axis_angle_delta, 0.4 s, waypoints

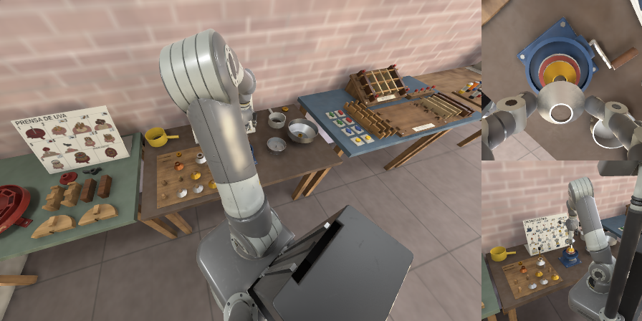R 449 -300 197, 1 -3 -100, 45 -89 3, 52, tips 0 -39 176, 30 94 176, 0 36 178, -30 94 177. Base. Camera -5 108 793, 45 -39 -80, -65 -76 0

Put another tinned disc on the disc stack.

position: 0.0 0.0 -3.7; rotation: 0.59 -0.81 -0.02 0.4; gripper: 3.7; thumb: 0.0 0.6 -0.1; index: 0.0 0.0 0.0; middle: 0.0 -0.9 -0.2; ring: 0.0 0.0 0.0
base: -0.1 0.0 0.0
